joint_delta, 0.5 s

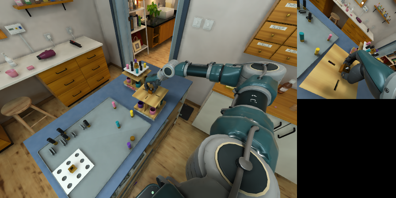R joints 89 85 -105 99 90 -37 -7, 545 -404 197, 0 -1 -100, 95 32 -1, 22, tips 15 30 124, 23 67 125, 6 67 125, -10 43 56, -22 42 51. Torso joints 855. Base. Head -39 48. Camera 158 -57 714, 50 -42 -76, -63 -78 2

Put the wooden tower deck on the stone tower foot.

R484494495494497520500485t503530487i498484495m499484493r500500500l501500501 B500500500
